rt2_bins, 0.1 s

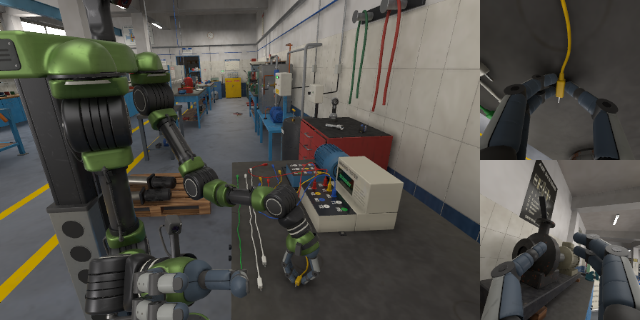R 339 -611 1339, 43 -69 58, -90 -35 26, 40, tips 0 -29 145, 12 28 147, -12 28 146. L 547 -238 957, -5 -6 -100, 82 -57 -1, 11, tips 0 15 145, 12 -13 146, -12 -12 147. Base. Camera 364 -784 1531, 4 94 -35, 100 -5 -3

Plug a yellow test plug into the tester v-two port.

0 128 128 128 128 128 128 173 128 128 128 128 128 128 128 128 128 128 128 128 128 128 128 216 128 131 128 128 126 128 128 125 128 128 128 128
